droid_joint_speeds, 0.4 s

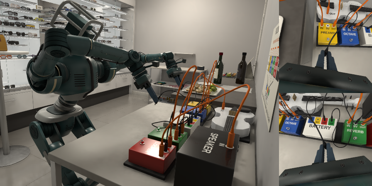R joints 122 21 -112 96 -90 57 55, 550 -14 965, 53 20 -83, 39 -92 2, 9. L joints 130 73 -121 101 -87 64 17, 530 390 964, 55 -9 -83, -17 -98 0, 9. Torso joints 262. Base. Camera 915 -787 1179, -49 84 -22, 86 51 4

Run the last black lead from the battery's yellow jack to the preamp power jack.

[-0.06, -0.48, -0.19, -0.29, -0.71, -0.18, 0.94, 1.00, -0.15, -0.15, -0.12, 0.06, -0.75, -0.58, 0.94, 1.00, -0.002, 0.000, 0.000, 0.000]
